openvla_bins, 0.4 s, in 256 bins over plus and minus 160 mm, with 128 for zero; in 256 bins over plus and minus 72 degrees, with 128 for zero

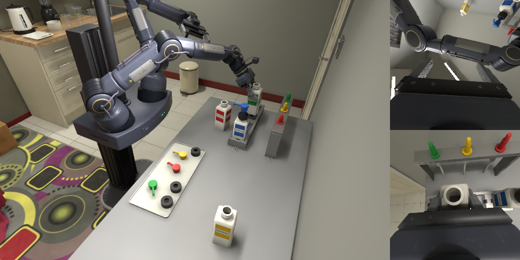R 293 -169 1115, 59 77 24, -44 55 -71, 58. L 6 -416 1045, 15 66 -73, 91 20 37, 110. Base. Camera 722, 0 -79 -62

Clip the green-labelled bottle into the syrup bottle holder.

127 136 135 128 128 128 111 128 128 128 128 128 128 255 128 128 128
